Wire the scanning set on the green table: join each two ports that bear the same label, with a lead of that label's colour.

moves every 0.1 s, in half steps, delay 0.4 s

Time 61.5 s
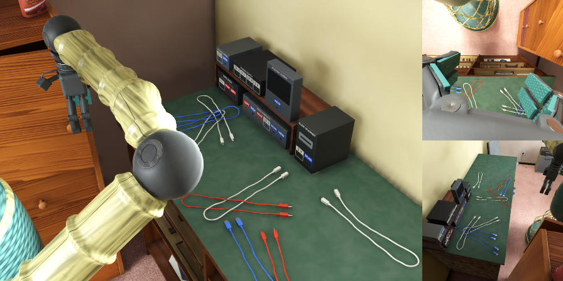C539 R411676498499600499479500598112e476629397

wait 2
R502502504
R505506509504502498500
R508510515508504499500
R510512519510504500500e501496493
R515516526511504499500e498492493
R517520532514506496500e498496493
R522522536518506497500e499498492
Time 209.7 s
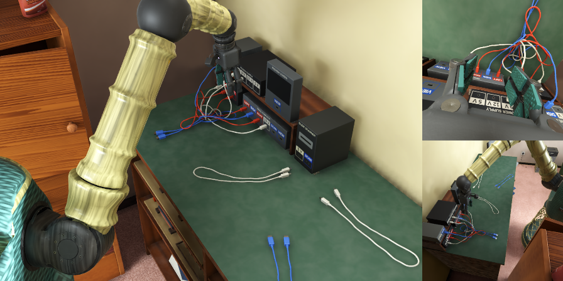C539 R510714590509600505456499590066e470604486

R554556413498504499500e533502460
R552566416498504499500e535508467
R552572418e535512474
R551570420500502497500e535514477
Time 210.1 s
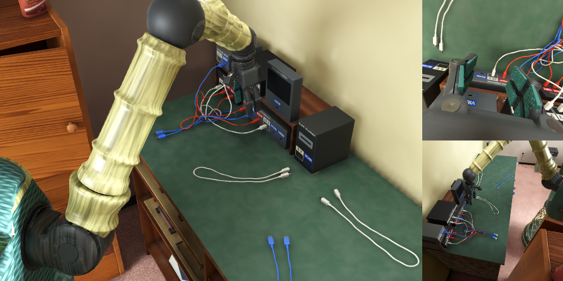C539 R525719568510599505459499591066e477599471

R548562420e533512473
R547552422500502497500e530512473
R540538437
R526524456
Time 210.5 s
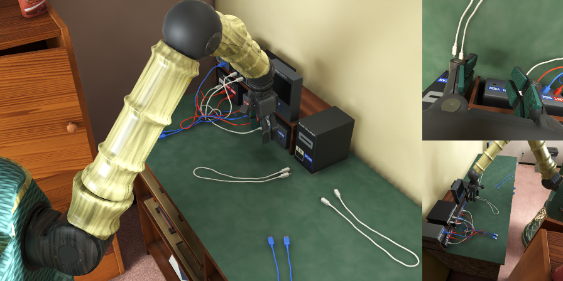C539 R537734549510599505461499592066e486601463

R514508477
hold
R498500499
hold
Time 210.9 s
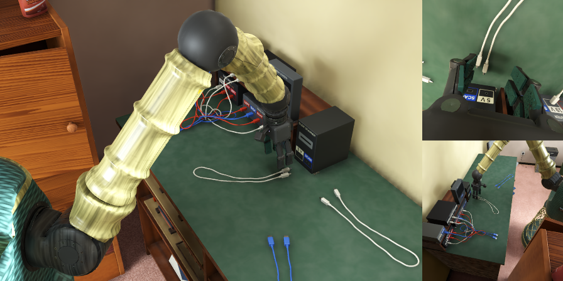C539 R546744534511599505462500592066e493604456

R498500499500502500500
R495498488500504500500
R489496473500506500500
R486496467500506500500
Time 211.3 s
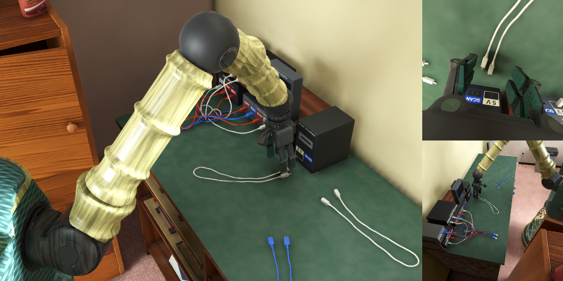C539 R547745532512599505462500592066e494604455

R486498470499504502500
R490500481499502502500
R497500495500502500500
hold
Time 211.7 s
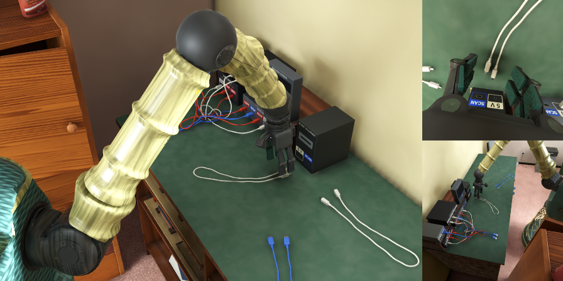C539 R546745528512599505465500594066e492603454

hold
R500500516510498516470
R501504530520498532500e588550425
R506508531527500543500e592562430
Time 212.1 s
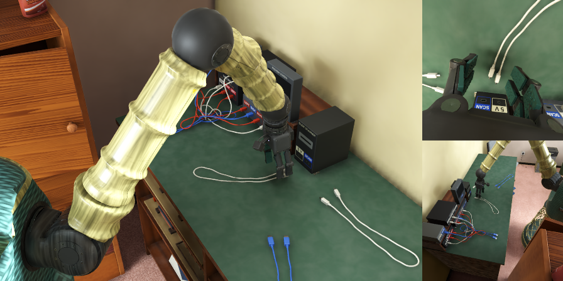C539 R544745525512599504467500594066e491601452

R502510535528502544500e585566441
R499512530524502533500e563556464
R497516519516502521500e540540489
R494514511e520522504
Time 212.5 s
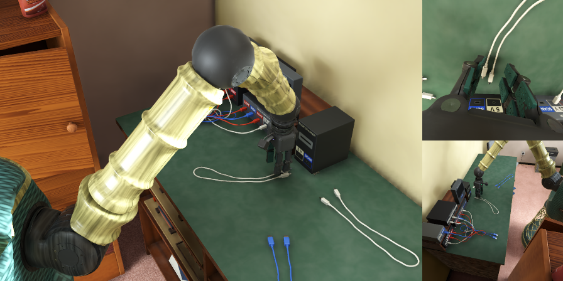C539 R545746528496599514467486593036e500606445

R495512503e507510511
R498506490e502504507
R502504478e500500500
R506502474502500501500e500500497
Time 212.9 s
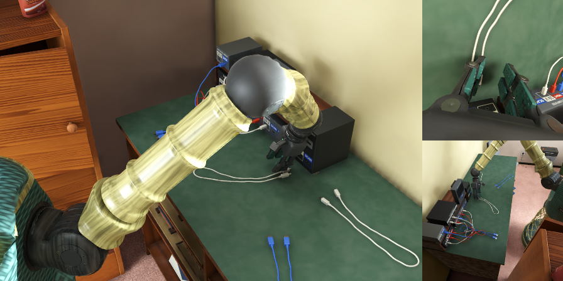C539 R545750534474592528474465590036e513617437

R510502475e500498497
R510498485e495494503
R506492492497500497513
R498478490488502483500e448456532
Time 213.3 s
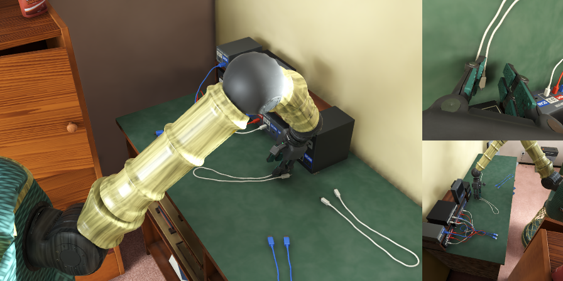C539 R545751531475592529474465590036e513617438

R491466482479506469524e406428563
R485470477474508463500
R479486478471510460506
R483498480474510465500
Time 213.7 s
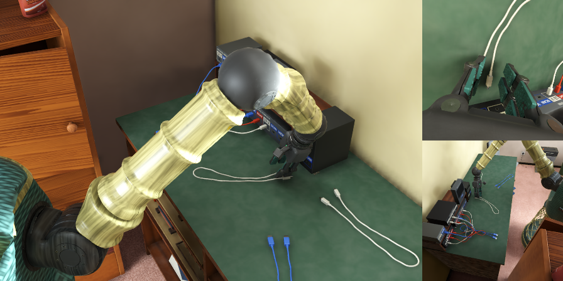C539 R548749528479594526473469591050e507612441

R489502488482508477500
R499504492491504490500
hold
R514514496499500502500
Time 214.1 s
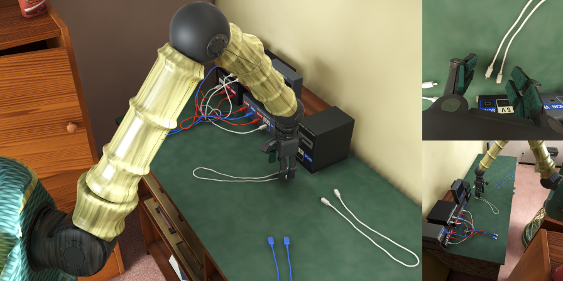C539 R545746523507599508475494597066e479598464

R500502500
hold
hold
R494496501
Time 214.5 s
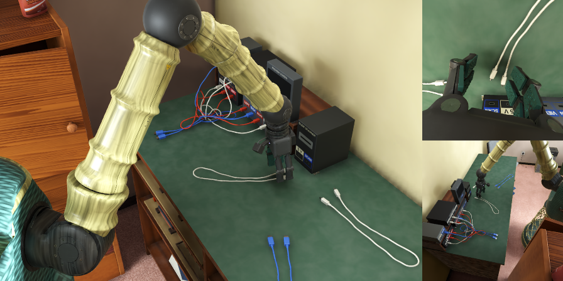C539 R546747522511599503477499597066e476598470

R498500499
R501502498
hold
hold
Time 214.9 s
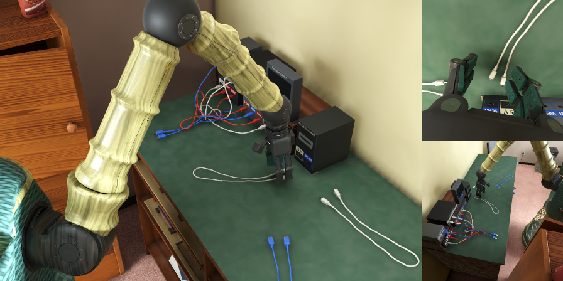C539 R544746522512599503476500597066e475598471

hold
hold
R513512506499504502460
R524518512497508503460
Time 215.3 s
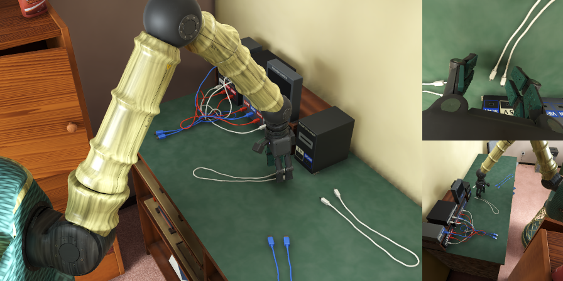C539 R544746522511599503476500597066e475598470

R527522515498512506460
R528524513499512507474
R519528508500508503500
R507528504
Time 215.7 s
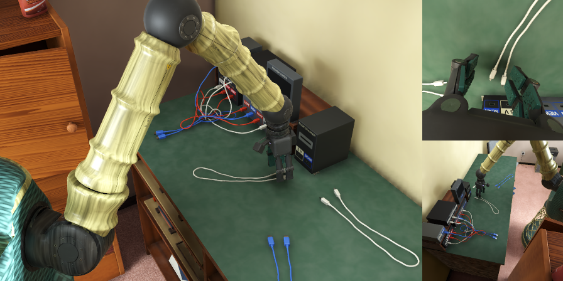C539 R546747523511599502478500598055e476599472

R500520503500500500500
R497514500
R488508498
R477502496
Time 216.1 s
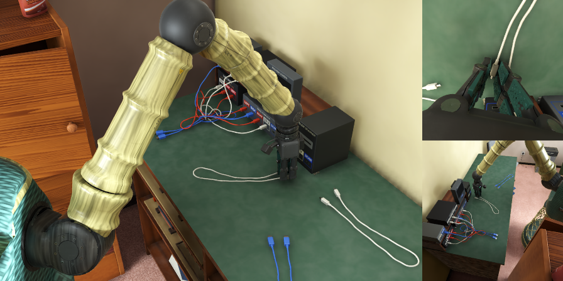C539 R551753525507600501485500599017e482605476

R473504495
R475506495
R484506497
R491506498500502500483
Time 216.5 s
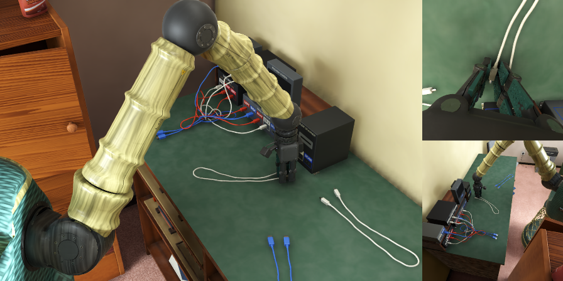C539 R550756525507600501485500599017e484607478

hold
hold
hold
hold
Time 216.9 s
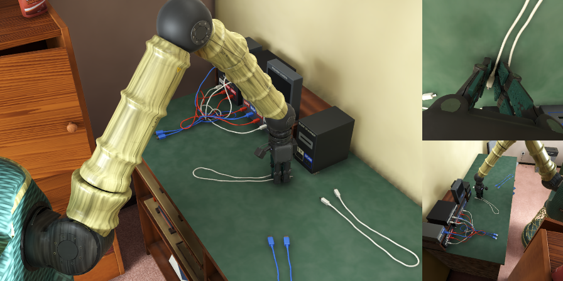C539 R546756525507600501485501599017e481605478

hold
R494482508500498500500
R489454517
R483420527500496500500
R475400539500492500500
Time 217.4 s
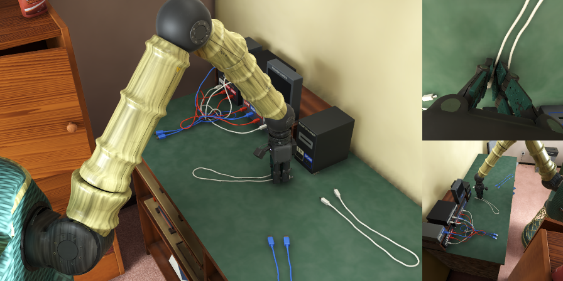C539 R546756524507600501486501599010e481605478

R464406559500490500500
R455424577500490500500e454480506
R450440588500490500500
R447448592500488500500
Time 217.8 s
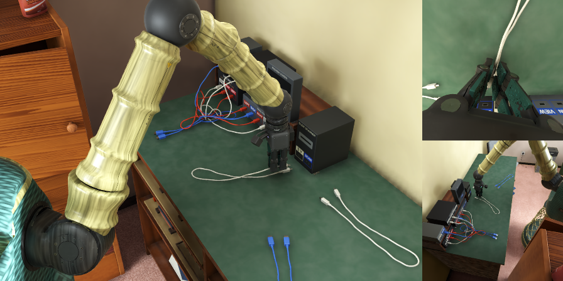C539 R543744529507600501483500599010e475601476

R445450595500486500500
R444452596502486501500
R444456596502486501500
R444462596500486500500
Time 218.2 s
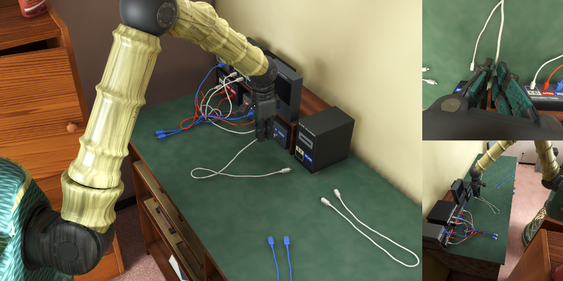C539 R533728546507600501475501597010e464596477

R442472598500488500500
R441480599502488501500
R444492596502488501500
R451500587502490501500
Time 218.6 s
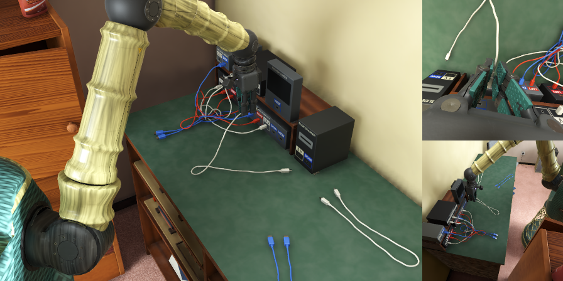C539 R521717568507600502465501594010e455596484

R468508570502494501500
R492516550503496500500
R526526540503494500500
R553532536
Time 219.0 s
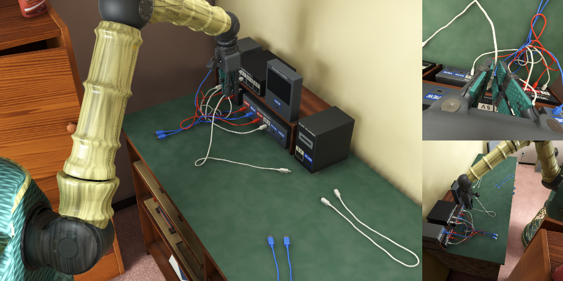C539 R508714590507600502456501590010e449601495

R555530530500498500500
R539518519
R516504508
hold
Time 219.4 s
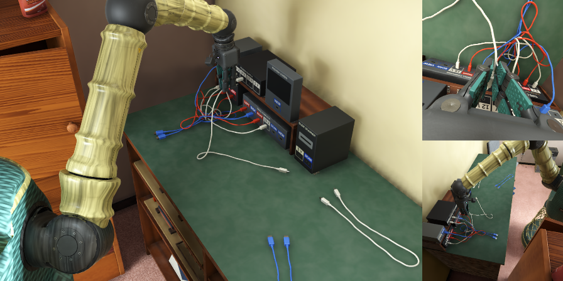C539 R509718601506600503453501588010e451608503

hold
R500500500
hold
hold
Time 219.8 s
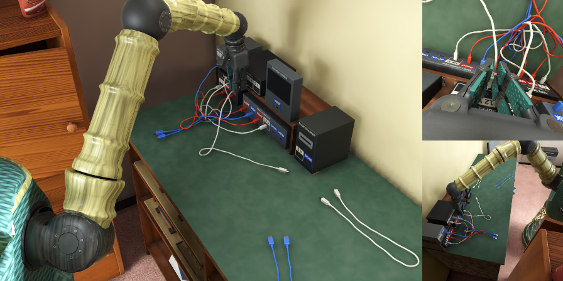C539 R516722605506600503452501588010e457615508

R500498500
R503502500
R506504499
hold
hold
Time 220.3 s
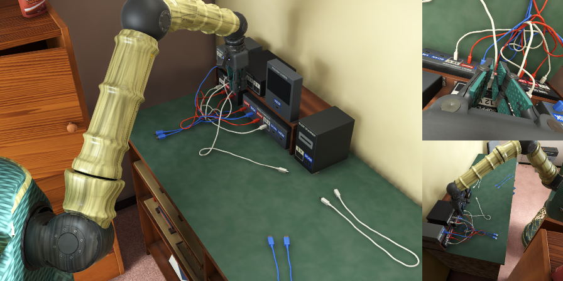C539 R516722605507600503452501588010e457615508

R498498499
hold
R500498500
R499494502
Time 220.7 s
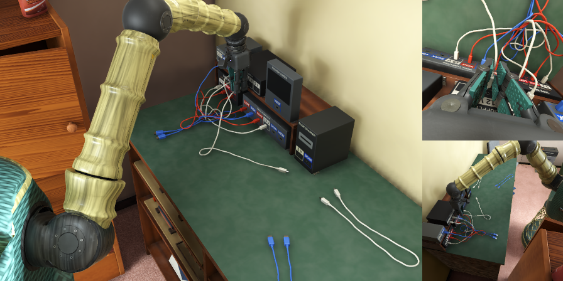C539 R517723605507600503452501588010e458615508

R497490503
R499490504
R502494504
R507498504
R509500505
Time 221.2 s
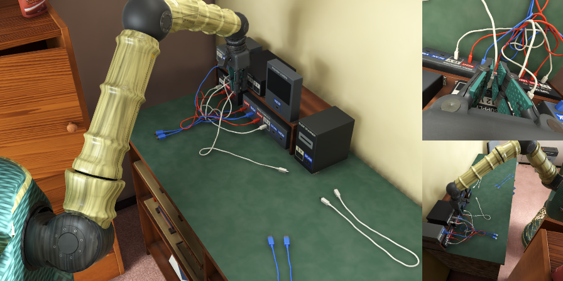C539 R517722605507600503452501588010e458615508

R507500504
R509500505
R512498505
R512498505
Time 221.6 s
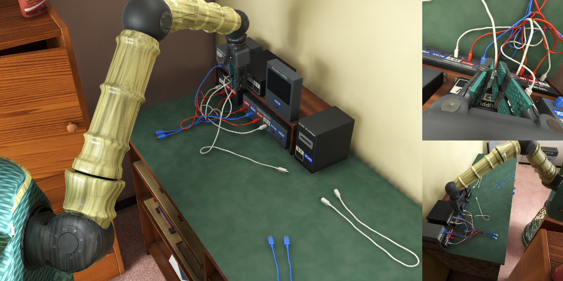C539 R518721606507600503452501588010e458616509

R513498506
R513498506
R500500500500500500500
R501500498501500498500
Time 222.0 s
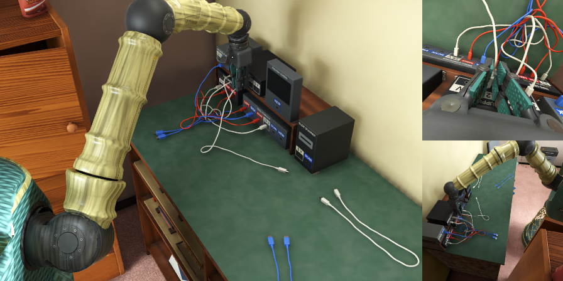C539 R520721607506600503452501588010e460617510

hold
hold
hold
hold
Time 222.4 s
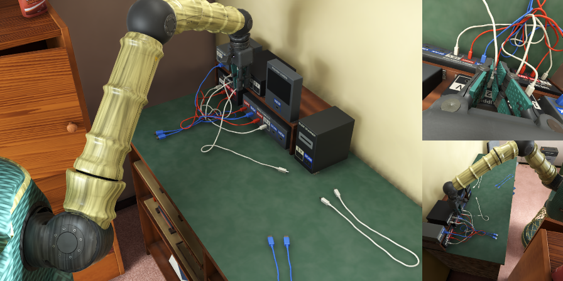C539 R520721607506600503452500588010e460617510

R500500500500500500500
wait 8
R500500500500500500512
hold
hold
R497498500
R494492498
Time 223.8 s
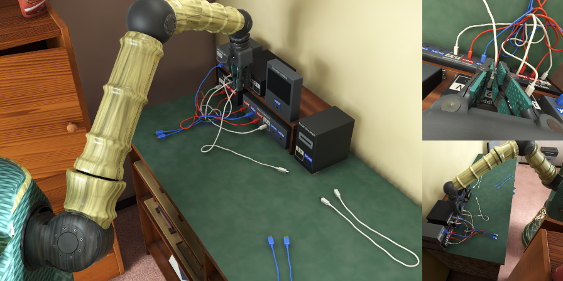C539 R520721607506600503452500587010e460617510

R485474490
R468460482500504497510
R443462468500512497500
R431472458501518498525
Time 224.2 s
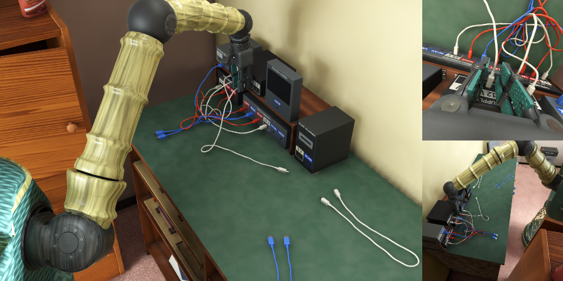C539 R520721607506600503452500587023e460617510

R446486455500518500500
R477494452500518500520
R515502442500524500500
R543504426500530500500
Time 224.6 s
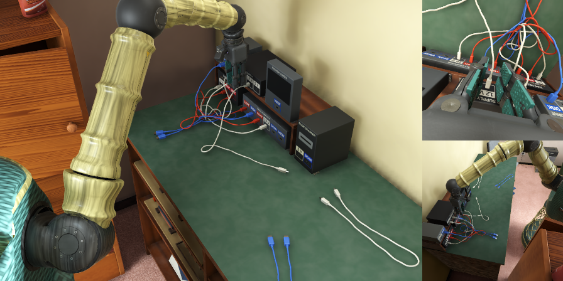C539 R513715603507600503455500589032e453610505

R557510412498536499500
R561518408498542499500
R560534409498544499500
R556548414500544497500
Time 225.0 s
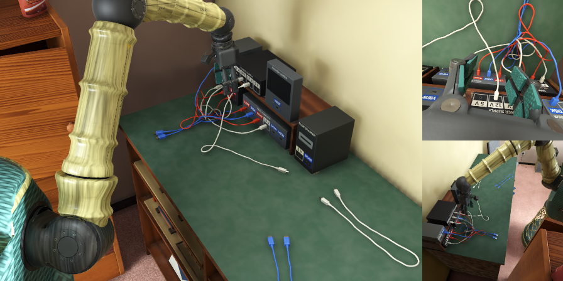C539 R509713590508600503473500596066e445601497

R553562417498544496500
R550570422497544497500
R550574424498542499500
R551572423500538497500
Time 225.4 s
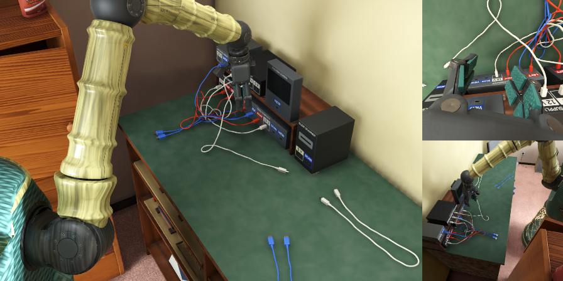C539 R521717572509600500500500600066e446600494

R548562423500530497500
R542548431498524499500
R533532447498516499500
R524518465498508499500
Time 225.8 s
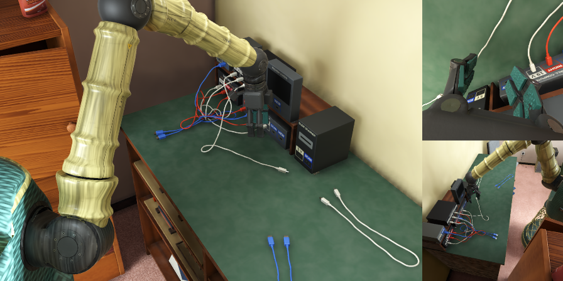C539 R532732555510599497533500594066e449603498

R508506484
hold
hold
hold
